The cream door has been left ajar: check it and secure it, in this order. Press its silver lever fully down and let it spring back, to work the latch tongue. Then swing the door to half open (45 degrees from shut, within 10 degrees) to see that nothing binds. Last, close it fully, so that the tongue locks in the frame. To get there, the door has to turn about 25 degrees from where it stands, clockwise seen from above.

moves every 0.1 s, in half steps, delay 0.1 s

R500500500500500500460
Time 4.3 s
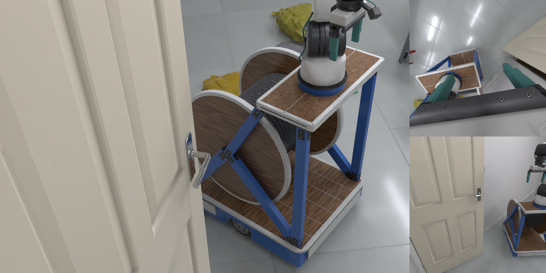C540 R584699572500600500434500425110

R487504490499504504460
R465512473498512510460
R442520456497518514500
R424524443494524520460
R416526437491528523476
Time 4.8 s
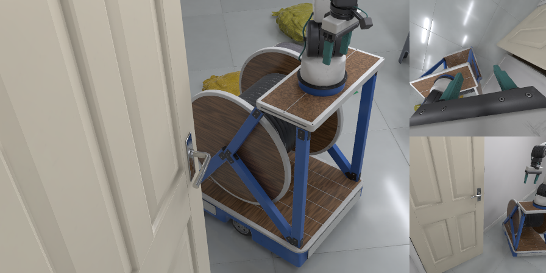C540 R574702565492600498427493432057

R414528433488528523500
R414526433488526523500
R414526433488526523500
R413526434486528522500
R413526434486528522500
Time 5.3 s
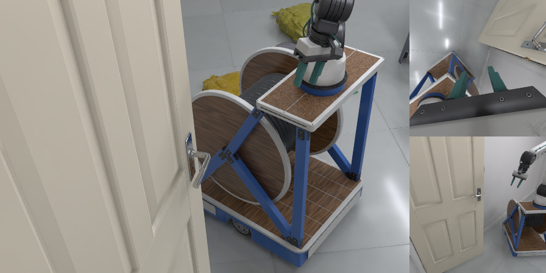C540 R550709546470595494416471455046

R416526434486526522500
R414526433483524522500
R414524433480524522500
R416524434480524522500
R416524434479524521500
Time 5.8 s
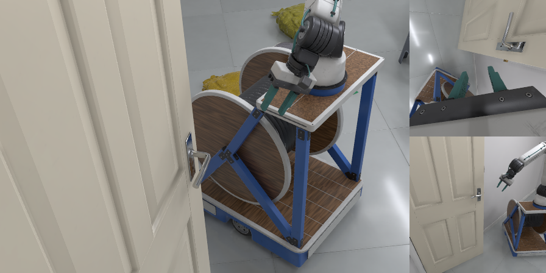C540 R527717528450586490416449482046

R416524434479522521500
R414524433479522521500
R416524434477522520500
R426520441479518518500
R438516451481514515500
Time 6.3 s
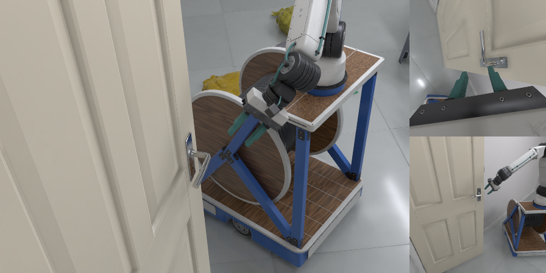C540 R503724510433573487426434511046

R461510469487508510500
hold
R499498499
R500500500499500501500
R500500500
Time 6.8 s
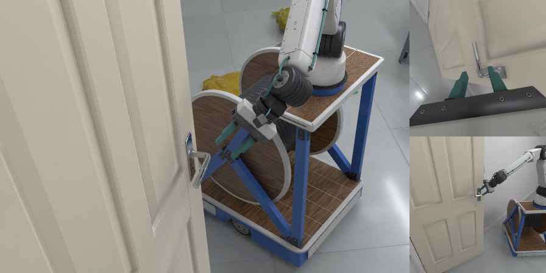C540 R497725505428568485431431520046

hold
R492506494
R478516483
R462528473
R454536467
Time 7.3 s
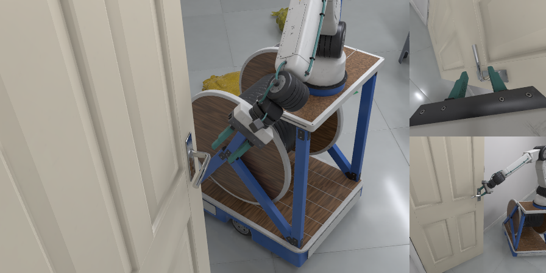C540 R493728502428568485431431520046

R447544466
R444548471
R451542478
R459534484
R469526491
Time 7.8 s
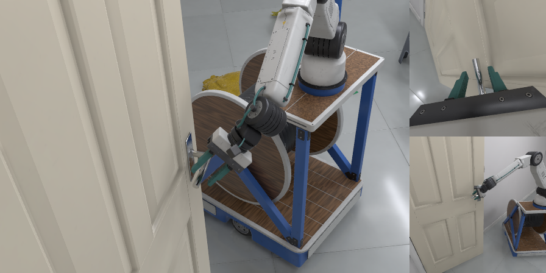C540 R479740494428568485431431520046

R480520494500500500460
R490510498500500500460
R494504500500500500460
R497500500
R500500500500500500463
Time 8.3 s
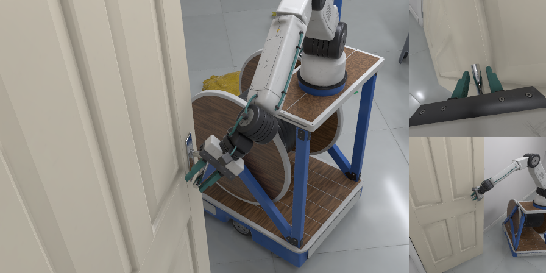C540 R475743493428568485431431520022

hold
hold
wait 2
R500508503507502499500
R499516504517502494500
R500526506527502493500
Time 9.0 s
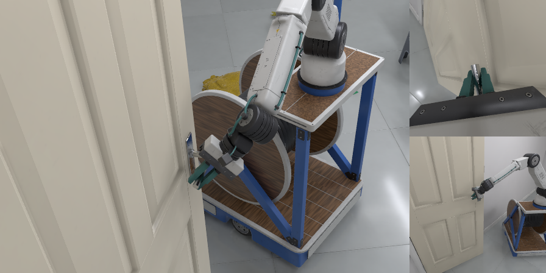C540 R475744493428569487430431518016

R500530508531500492500
R503532511534500492500
R503532514535500490500
R504532516534500489500
R504532518534500489500
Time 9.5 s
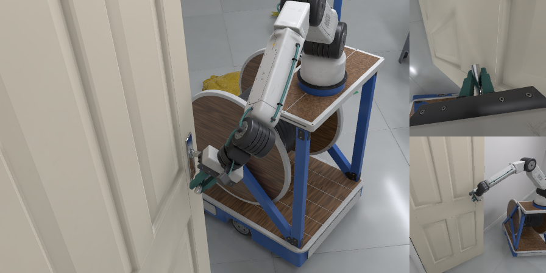C540 R476750495434575508425434498016

R505530520535500490500
R504528521535500490500
R505526523534500489500
R505526526534500489500
R505522523530500490500
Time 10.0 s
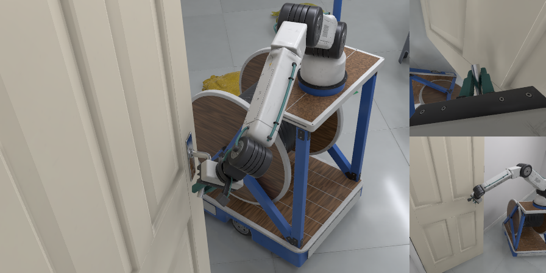C540 R477756500441574532419445479016

R506516517521500493500
R506514514513500493500
hold
R503514514
R503514514507500493500
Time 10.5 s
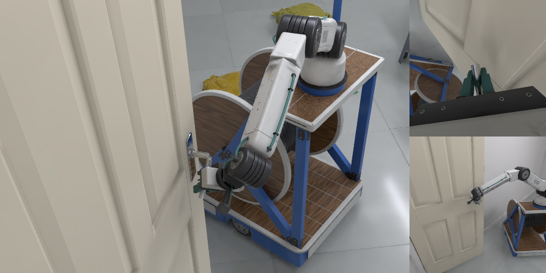C540 R478758502443571542418450472016

R501512513506500494500
R499508504494500497500
R496500496480500503500
R496492487472498505500
R497488486469498505500
R497486486467498507500
R497484486469498508500
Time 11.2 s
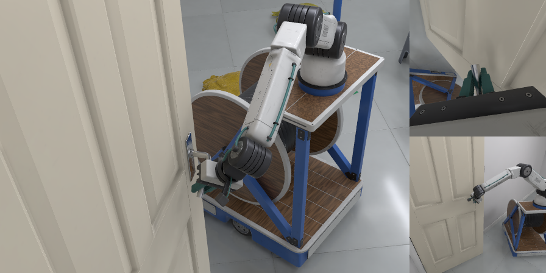C540 R476755499440575527420442483016

R499484487470498507500
R499482487470498507500
R499482490469500508500
R499480490469500508500
R497480491469500508500
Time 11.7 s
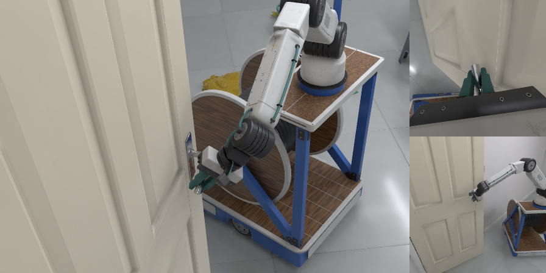C540 R475749495433574504426433502016

R499480493469500508500
R500484494474500505500
R501490496482500504500
R510496496490502501500
R523500492494504500500
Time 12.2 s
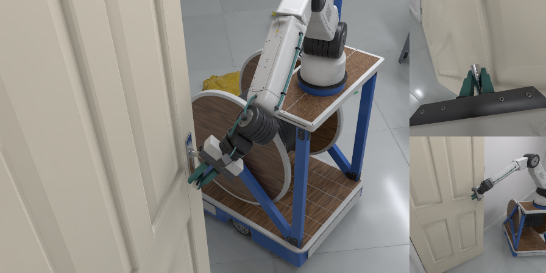C540 R475743493428568487431430518016

R541500485496508501500
R557500478497512500500
R572500468497516500500
R582500461497518500500
R588500456499518501500
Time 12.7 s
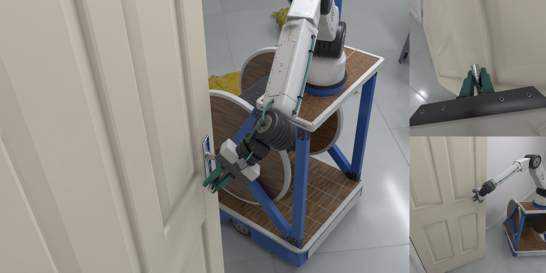C540 R487743488427568492432431525016

R585500453499518501500
R582500450497518500500
R581500448496518501500
R580500444497518503500
R575500443499518501500
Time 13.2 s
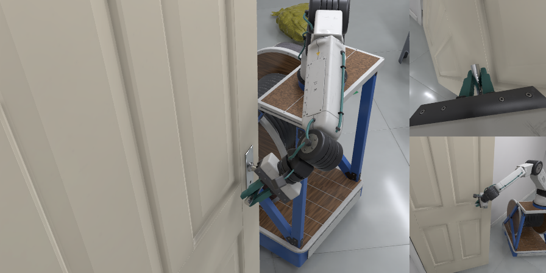C540 R510743476427568504438431536016

R564500448499514501500
R550500457497512503500
R533500471497510503500
R520500480
R509500492497504500500
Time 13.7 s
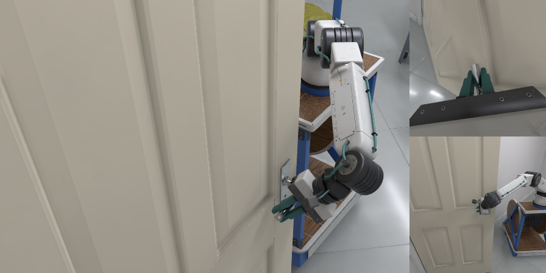C540 R527743463428568514443430543016

hold
hold
hold
R489500508499498501500
R477500520499496501500
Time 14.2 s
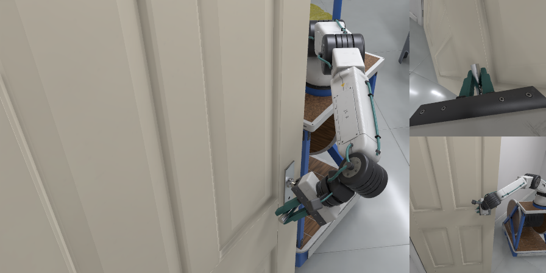C540 R528743462428568514443431544016

R462500532499492501500
R449500542499490501500
R433500552499488501500
R422500557499486501500
R415500556500486500500
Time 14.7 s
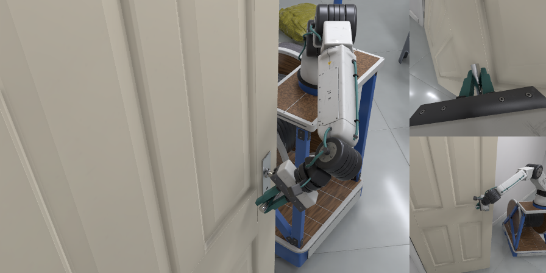C540 R515743473427568505438431537016

R415502553500486500500
R416508549507486499500
R415516547517486494500
R413522546523486492500
R410522546523486492500
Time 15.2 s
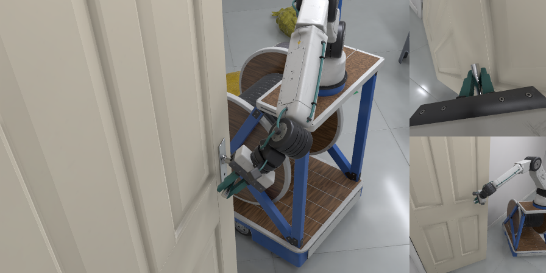C540 R491745487429571498431431521016

R411524543524484493500
R409524542526484492500
R409524539527484493500
R408524537526484495500
R408524535527484496500
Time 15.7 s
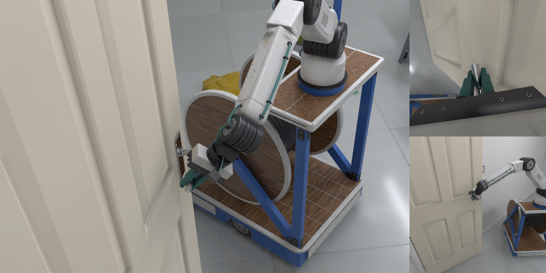C540 R467750499434575504425435493016

R406522533527484496500
R404522530527484496500
R405522529525484497500
R414520523523486497500
R425516518518488499500
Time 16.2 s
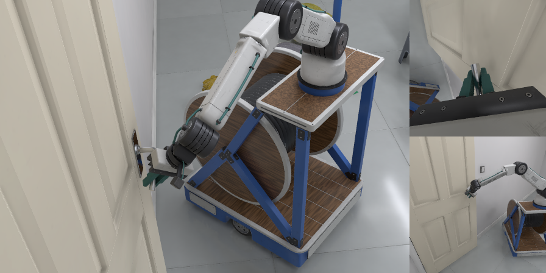C540 R441755507435575511426441467016

R438512511510490499500
R448508507504490499500
R459508504503492500500
R466508503501494499500
R473506501501496499500
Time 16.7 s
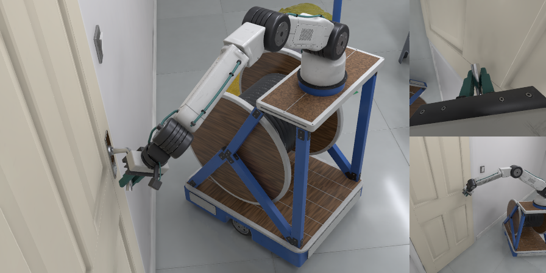C540 R426756509434575509430443457016

R476508501501496499500
R482508501
R486506500501498499500
R492502497494498500500
R492496491484498498500
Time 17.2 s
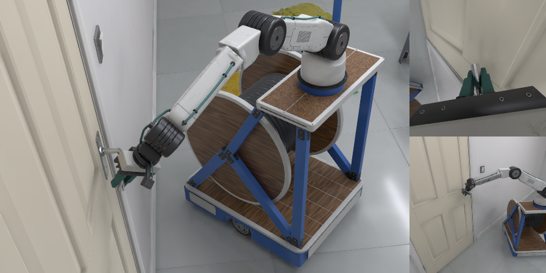C540 R421756509434575507431443455016

R493490487477498497500
R493486484470498495500
R493482484466498497500
R493480484465498495500
R493478487465498495500
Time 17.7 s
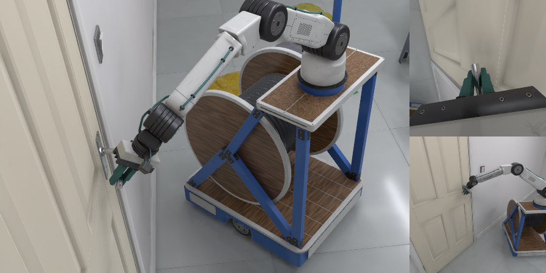C540 R421750505435575484430434473016

R492478489466500497500
R492482491472500497500
R492486494479500498500
R490492496484500498500
R492494497487500498500
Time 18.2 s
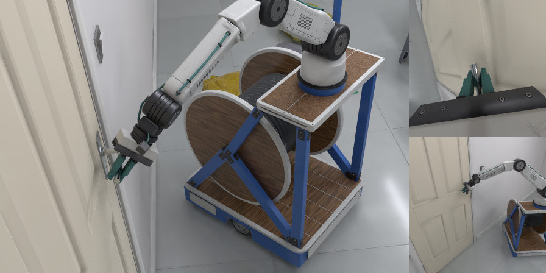C540 R421744502437569464428431492016

hold
hold
R499500499497504500500
R507500499
R508500500
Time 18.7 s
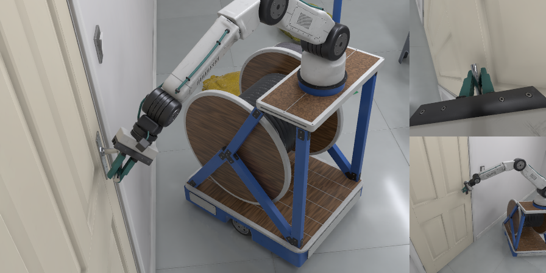C540 R421744502438568461428431494016

R504500499497504500500
R503500500
R506500500
hold
R506500497497502500530
R504500499
R501500499
R500498500
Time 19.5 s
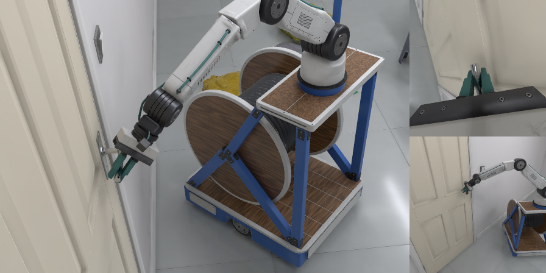C540 R422744502437568461428430494016

R503498500
R504492501
R510488504
R520476511500500500500
R532464519
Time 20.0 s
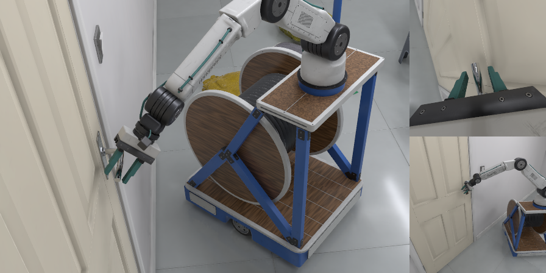C540 R423742503437567461428430495046

R546450527
R555442533
R559436534
R559438534
R549448530
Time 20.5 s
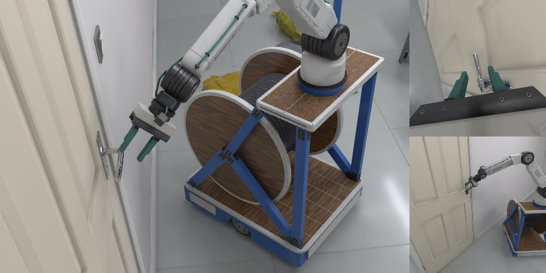C540 R436728511437567461428430495046

R534462523
R517482511
hold
hold
R500498500
